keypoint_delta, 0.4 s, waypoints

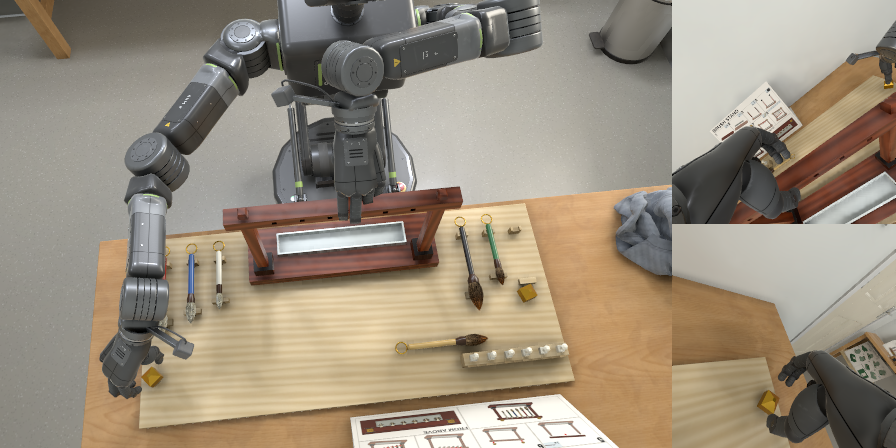R -380 1015 145, 0 100 1, -62 1 -78, 48, tips 15 15 125, 24 78 125, 7 78 125, -10 40 65, -21 39 59. L 7 769 392, 0 100 0, -8 0 100, 42, tips 15 -18 124, 24 -75 125, 7 -75 125, -10 -39 63, -21 -38 58. Base. Camera 1090, -1 91 41, 100 2 0

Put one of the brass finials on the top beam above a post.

R496515501504500500493500498t500500500i500500500m500500500r500500500l500500499 L639445532516500506505501496t500500500i500500500m500500500r500499503l500499502 B500500500
